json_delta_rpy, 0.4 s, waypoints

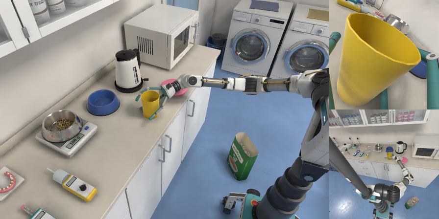R 835 -26 967, 60 75 -26, 78 -63 -1, 115, tips 0 -111 194, 35 20 200, -35 21 199. Base. Camera 367 770 1798, 28 -68 -68, -92 -39 1

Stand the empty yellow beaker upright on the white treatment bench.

{"arm": {"position": {"x": -10.0, "y": -25.5, "z": 7.1}, "thumb": {"thumb_x": 0.0, "thumb_y": 0.0, "thumb_z": -0.1}, "index": {"index_x": 0.3, "index_y": 0.2, "index_z": 0.0}, "middle": {"middle_x": -0.2, "middle_y": 0.0, "middle_z": -0.1}}, "base": {"forward": 0.1, "left": -0.2, "turn_left": 0.0}}
